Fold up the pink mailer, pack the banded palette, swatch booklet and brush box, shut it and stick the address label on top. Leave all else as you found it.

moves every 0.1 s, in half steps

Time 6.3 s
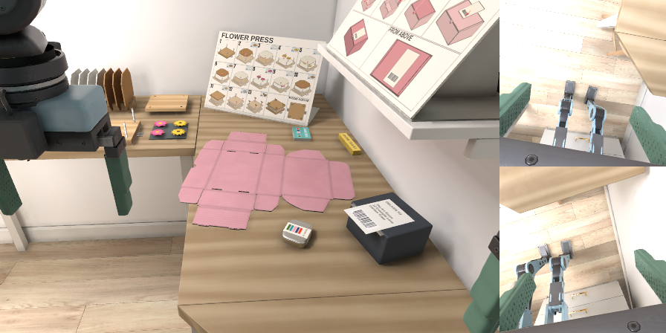C531 R558556290500600500600500500110e593474227 L452556324500600500600500500110e384513289

hold
E510501
E534504
E568508
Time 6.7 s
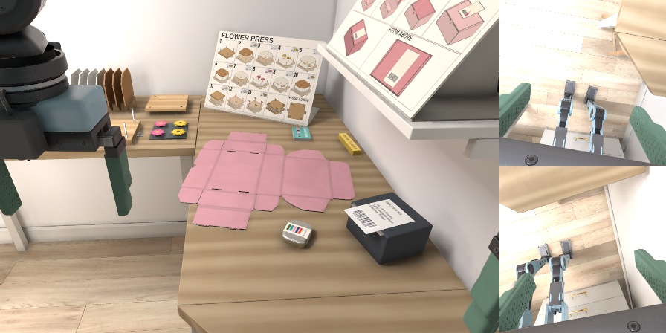C531 R558556290500600500600500500110e593474227 L452556324500600500600500500110e384513289

E599512
E617515
E618515
E601513
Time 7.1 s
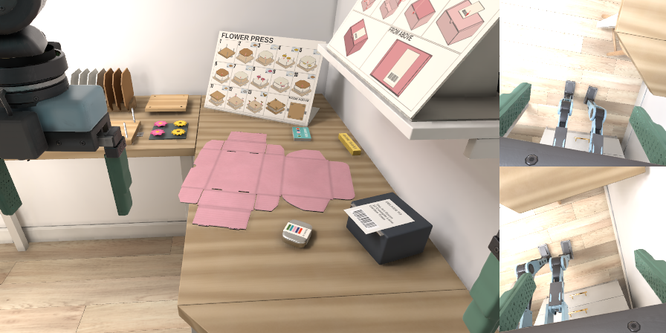C531 R558556290500600500600500500110e593474227 L452556324500600500600500500110e384513289

E568509
hold
hold
hold
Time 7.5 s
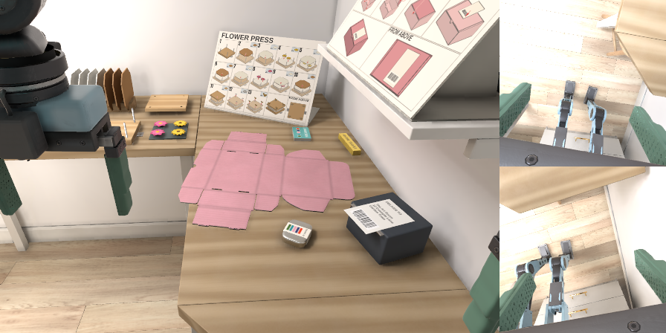C531 R558556290500600500600500500110e593474227 L452556324500600500600500500110e384513289

hold
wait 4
B501502498
B501504497
B502505495
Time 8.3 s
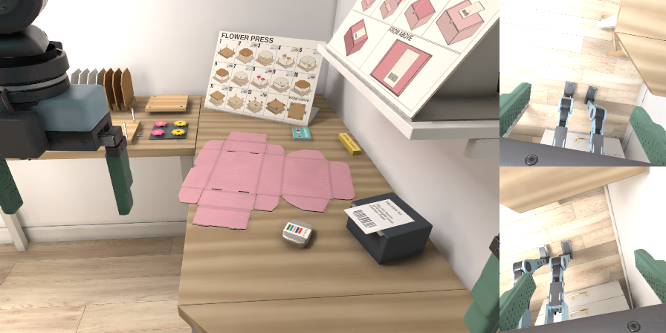C531 R558556290500600500600500499110e593474227 L452556324500600500600500499110e383513290

B503507494
B504509492
B504510491
B505511490
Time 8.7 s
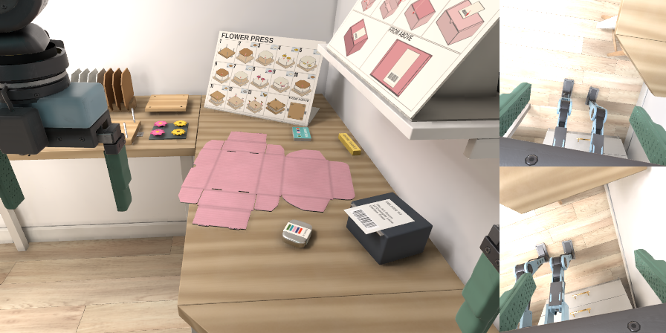C531 R557556290500600500600500497110e590474225 L451556326500600500600500497110e382513293

B505513488
B506515487
B507517485
B507518484
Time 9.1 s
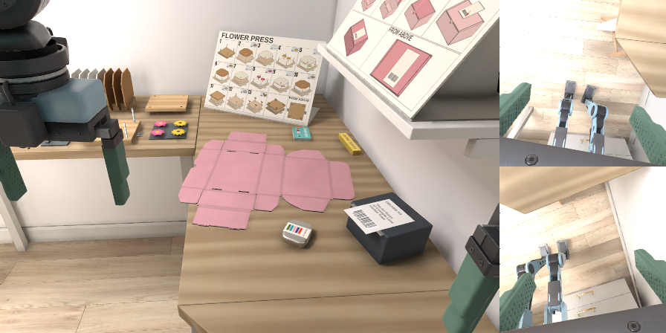C531 R554556289500600500600500493110e584474224 L450556329500600500600500493110e379513300

B508520483
B509521482
B509522480
B510524478
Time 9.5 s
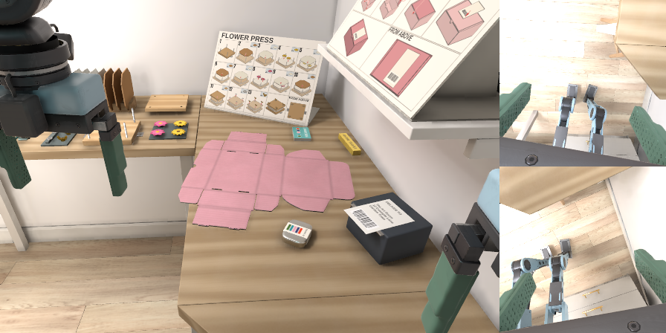C531 R549556288500600500599500488110e577474221 L448556334500600500599500488110e376513308

B510525477
B511526476
B511527476
B512529475
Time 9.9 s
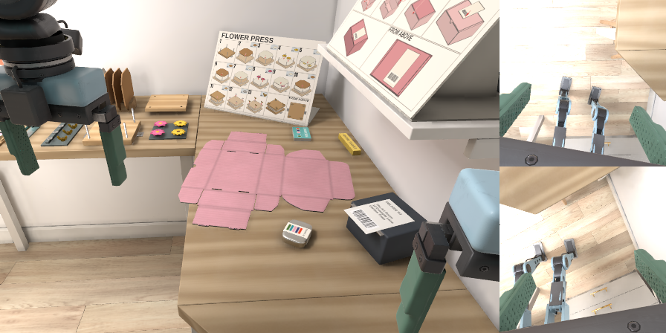C531 R544556287500600500598500481110e567474219 L446556341500600500598500481110e372513320

B513530473
B513531472
B514532471
B514533470
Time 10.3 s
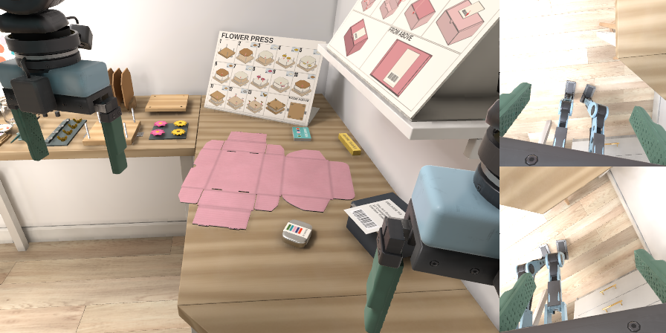C531 R538556287500600500596500473110e555474217 L444556349500600500596500473110e369513334

B514534469
B515535469
B516536468
B516537467
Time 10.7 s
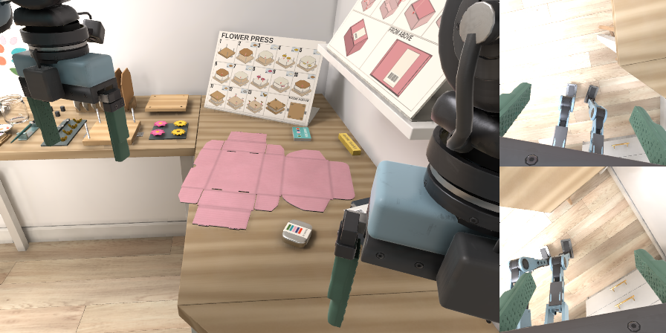C531 R531556288500600501593500464110e541474216 L443556357500600500593500464110e367513350

B516538466
B516538466
B516538466
B516539465
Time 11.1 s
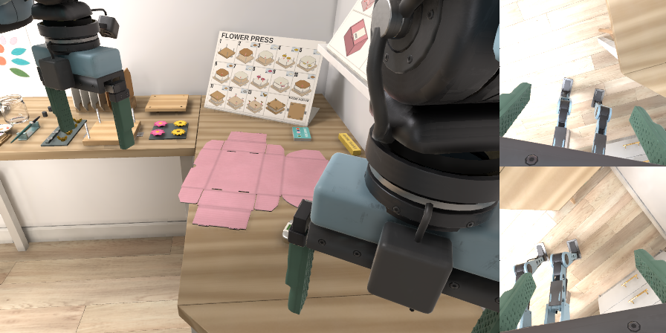C531 R523556289500600501589500455110e526474217 L443556367500600500589500454110e367513368

B517540464
B518540464
B518540464
B517541464
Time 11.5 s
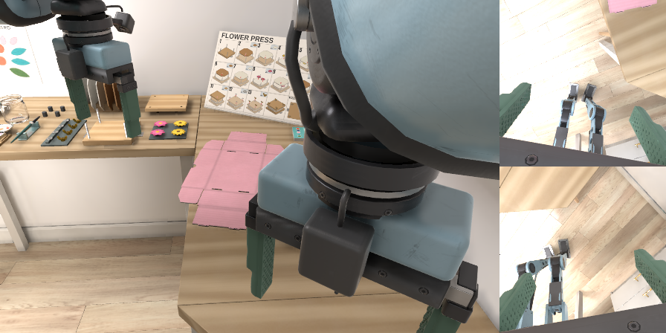C531 R515556291500600500584500445110e510474219 L444556378500600500584500445110e368513386

B517541463
B518541463
B518541463
B518541463
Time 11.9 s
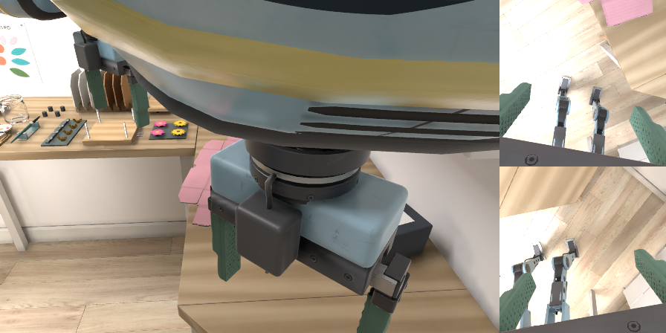C531 R508556294500600501578500437110e494474223 L446556387500600500578500437110e372513405

B517541463
B517541464
B517540464
B518540464
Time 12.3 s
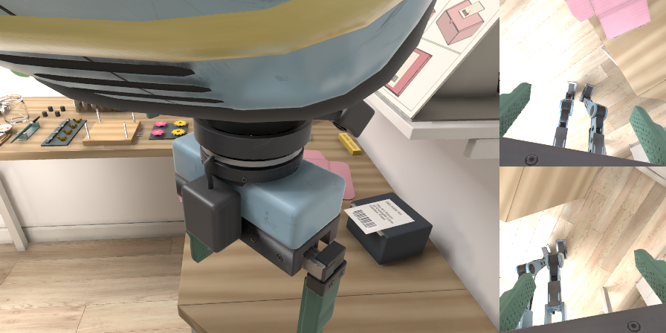C531 R500556298500600501570500428110e479474229 L449556398500600500569500428110e377513423

B518540464
B517540464
B517539464
B516539465
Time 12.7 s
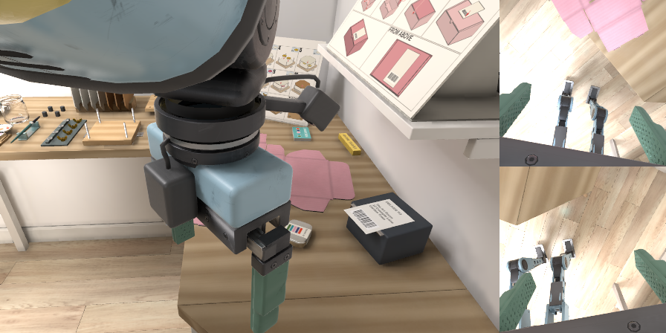C531 R493556303500600500561500421110e465474236 L454556407500600500561500421110e385513440

B516538466
B516537467
B516537467
B515536467
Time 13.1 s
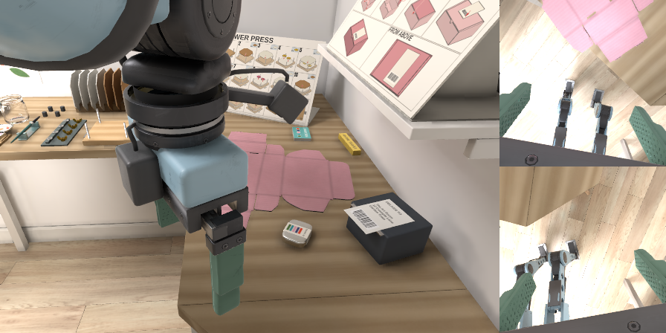C531 R487556308500600500553500415110e452474244 L459556416500600500553500415110e393513455

B515535468
B515534469
B514534470
B514533471
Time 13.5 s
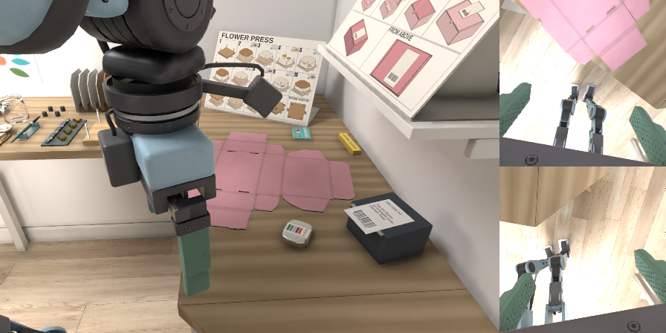C531 R482556313500600500545500411110e441474253 L464556423500600500545500410110e403513468

B513532472
B513530473
B512529474
B512528475
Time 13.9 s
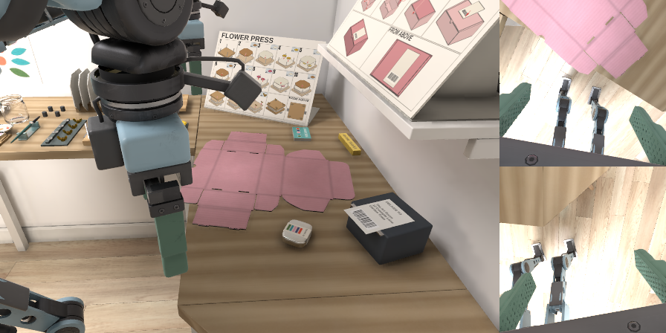C531 R478556318500600500537500407110e433474261 L469556429500600500537500407110e412513479

B511527476
B511525477
B510524479
B509523480
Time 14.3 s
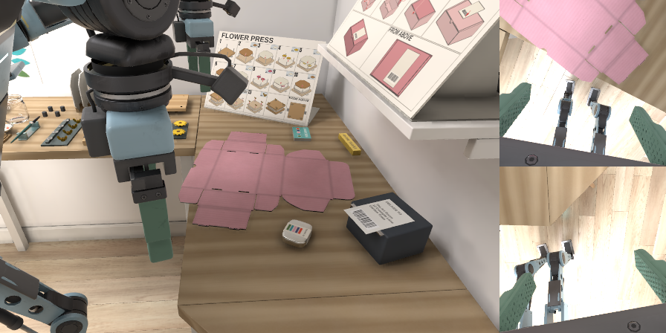C531 R475556322500600500531500405110e426474269 L474556434500600500531500405110e420513488

B508521481
B508520482
B508519483
B507517485
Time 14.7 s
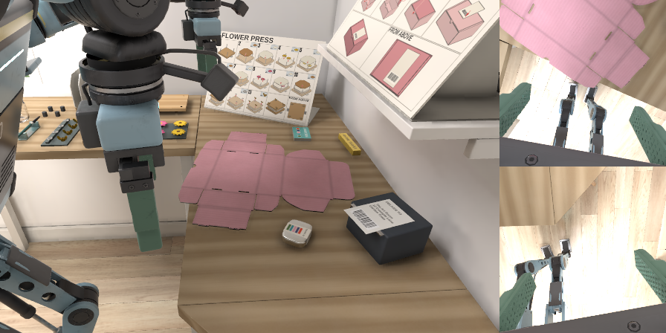C531 R473556325500600500526500403110e421474275 L478556437500600500525500403110e427513494

B506515486
B506514488
B505512489
B504511491
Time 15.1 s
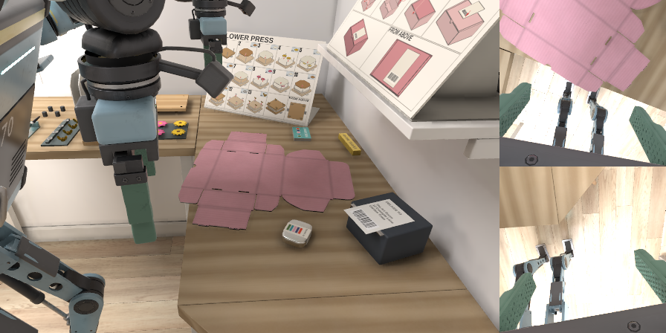C531 R472556328500600500522500402110e418474280 L481556439500600500522500402110e432513498

B504509492
B503507493
B502505495
B501504497
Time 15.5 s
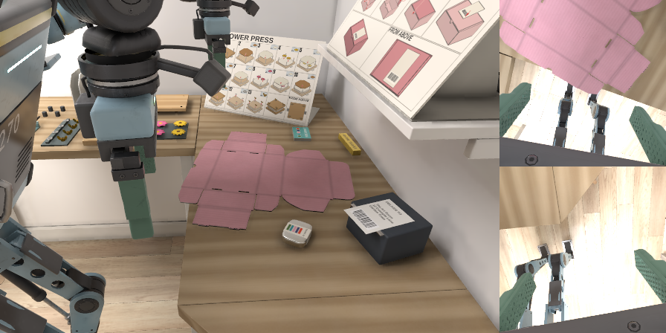C531 R471556329500600500520500402110e416474282 L483556440500600500520500402110e435513500

B501503498
hold
hold
hold
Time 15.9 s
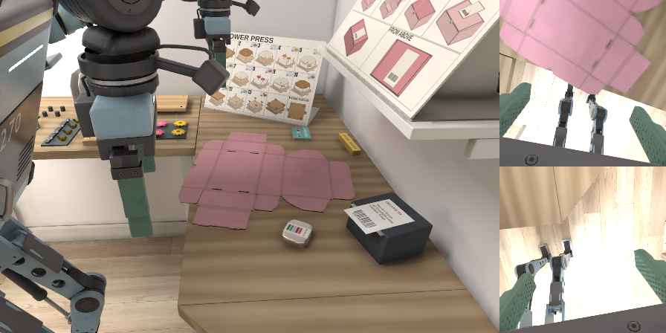C531 R471556330500600500520500402110e416474283 L483556441500600500519500402110e435513501

hold
hold
hold
R500504500e506512492 L500504500e504512501
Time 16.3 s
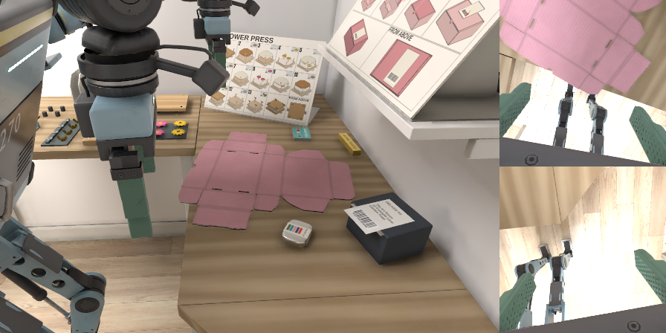C531 R471556330500600500520500402110e416474283 L483556441500600500519500402110e435513501

R500518500499500502500e519552467 L500520500499500502500e516552502
R502536501e532594449 L500540500500500503500e526596501
R503548500500500503500e532612449 L503552500500500503500e530614499
R501550498e525608459 L503550500e528610495
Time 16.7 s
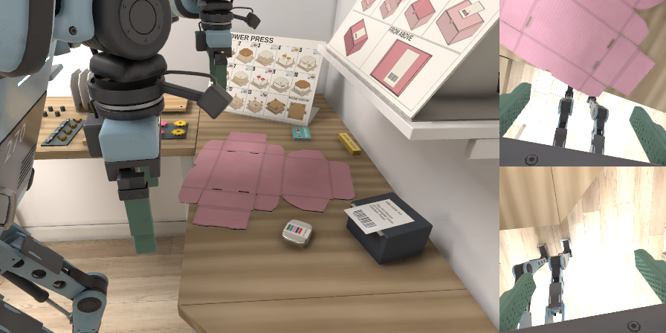C531 R471564330499600500519500402110e421490274 L483564441499600500519500402110e440530501

R498546499e519598467 L499546502e522602493
R497538500500500497500e513586475 L497536500501500498500e520590490
R499524502e508572481 L498522499e516564492
R500510500501500498500e505544489 L498506499501500498500e508528496
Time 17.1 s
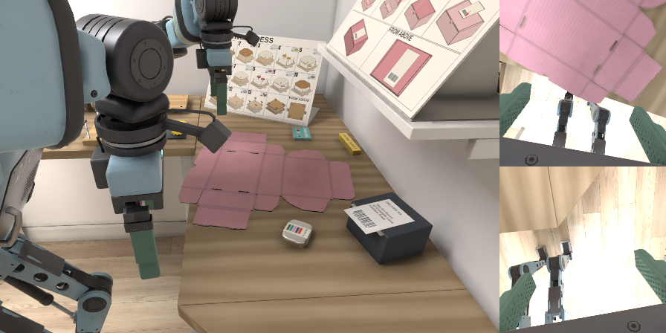C531 R471572330500600500519500402110e425509269 L483572441499600500519500402110e444549499

R500500500e502516494
hold
hold
hold
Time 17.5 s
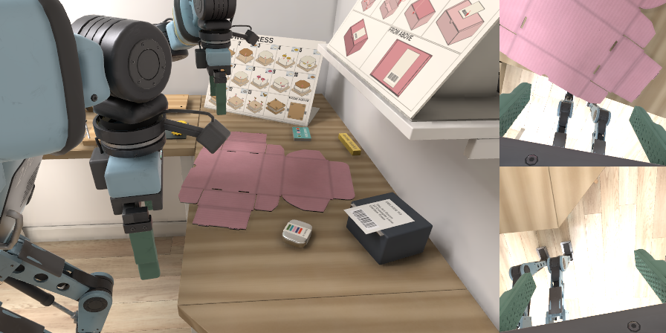C531 R471572330500600501519500402110e425511268 L483572441500600500519500402110e445550499

hold
hold
R498500503504504501500
R497502508509510501500
R497502510512516504500e493508493
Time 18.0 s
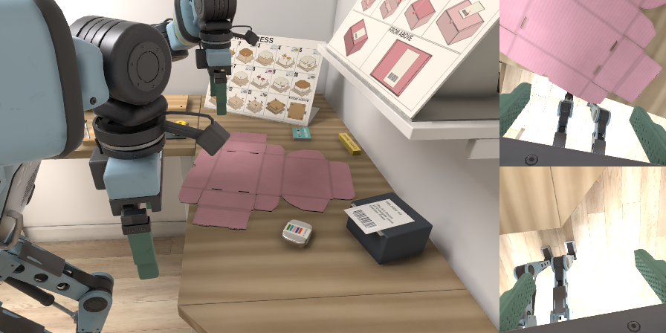C531 R470572330500600504516504401110e424513267 L483572441500600500519500402110e445550499

R495502514518522506500e489508492
R496500519523528506500e486512488
R497498522526532509500e487520484
R499496526531536512500e486524482
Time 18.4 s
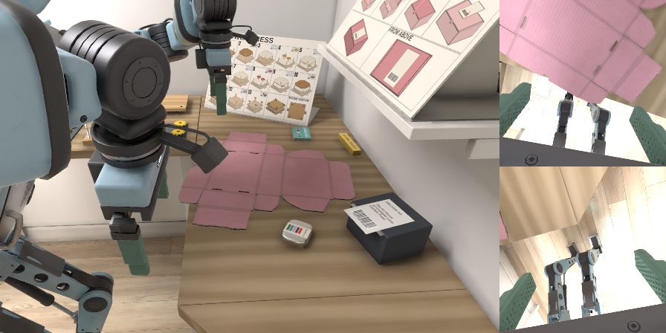C531 R470572334497598520496519402110e422515264 L483572441500600500519500402110e445550499

R500492532536542516500e484528481
R502486536540546519500e483534478
R504480540544550524500e483538478
R507474542546554528500e485542480
